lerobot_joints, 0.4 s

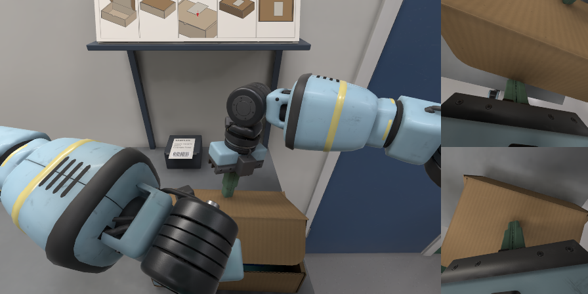R joints 120 16 -97 80 108 -80 37, 520 -17 142, -10 18 -98, 42 -88 -21, 0. L joints 120 17 -97 130 75 -91 117, 359 30 120, 33 2 -94, 6 -100 0, 0. Torso joints 442. Base. Head 0 36. Camera 181 0 510, 81 0 -59, 0 -100 0
{"right_j1.pos": 120.1, "right_j2.pos": 16.2, "right_j3.pos": -96.6, "right_j4.pos": 80.3, "right_j5.pos": 108.1, "right_j6.pos": -80.2, "right_j7.pos": 36.9, "right_grip.pos": 0, "left_j1.pos": 120.2, "left_j2.pos": 16.7, "left_j3.pos": -96.6, "left_j4.pos": 129.7, "left_j5.pos": 75.3, "left_j6.pos": -90.7, "left_j7.pos": 116.9, "left_grip.pos": 0, "t1.pos": 442.0, "forward.pos": 0.0, "left.pos": 0.0, "turn_left.pos": 0.0, "pan.pos": 0.0, "tilt.pos": 35.9}

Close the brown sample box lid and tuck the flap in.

{"right_j1.pos": 119.9, "right_j2.pos": 16.1, "right_j3.pos": -96.7, "right_j4.pos": 80.4, "right_j5.pos": 108.1, "right_j6.pos": -80.3, "right_j7.pos": 36.9, "right_grip.pos": 4, "left_j1.pos": 121.7, "left_j2.pos": 16.0, "left_j3.pos": -94.0, "left_j4.pos": 131.9, "left_j5.pos": 78.4, "left_j6.pos": -92.6, "left_j7.pos": 119.4, "left_grip.pos": 4, "t1.pos": 442.0, "forward.pos": 0.2, "left.pos": 0.0, "turn_left.pos": 0.0, "pan.pos": 0.0, "tilt.pos": 35.9}
